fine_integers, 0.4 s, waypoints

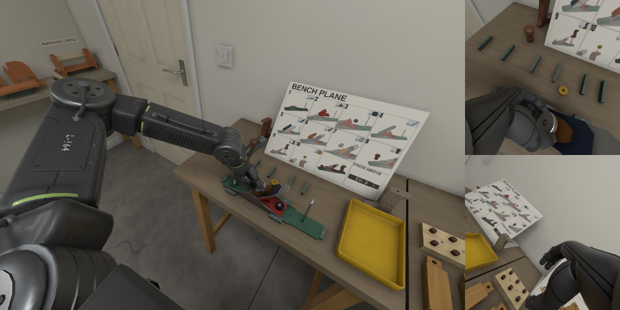R 431 -399 1041, 41 9 -91, 89 19 42, 52, tips 11 7 104, 18 72 105, 3 72 105, -8 31 50, -17 32 45. L 485 131 917, -9 -70 -71, -65 -50 58, 28, tips 12 -19 104, 21 -59 106, 5 -59 105, -9 -34 48, -18 -34 44. Base. Camera 126 38 1374, 66 35 -67, 47 -88 0
43134,-39877,104129,17831,21981,4871,5223,1055,718,10424,1770,7213,10511,338,7188,10527,-814,3116,5014,-1734,3157,4527,48510,13051,91651,22083,-8596,2351,2785,1165,-1873,10436,2081,-5931,10556,501,-5906,10521,-853,-3426,4835,-1779,-3411,4357,0,0,0

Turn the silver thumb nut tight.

43135,-39867,104143,17831,21972,4866,5170,1076,740,10411,1767,7209,10513,336,7191,10523,-826,3116,4974,-1615,3146,4559,48510,13084,91702,18296,-15991,5587,1298,1429,-4255,9726,1865,-4586,10176,505,-4789,10155,-858,-3530,4731,-1782,-3515,4251,-3,2,1
